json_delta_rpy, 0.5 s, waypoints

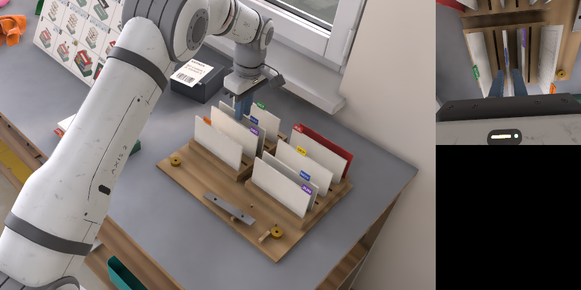R 719 70 123, 0 0 -100, -99 16 0, 16. Camera -30 -309 826, 62 36 -70, 56 -83 6

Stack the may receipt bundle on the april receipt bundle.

{"arm": {"position": {"x": 0.4, "y": 0.0, "z": -14.0}, "rotation": {"roll": 0.0, "pitch": -0.1, "yaw": 0.0}}}
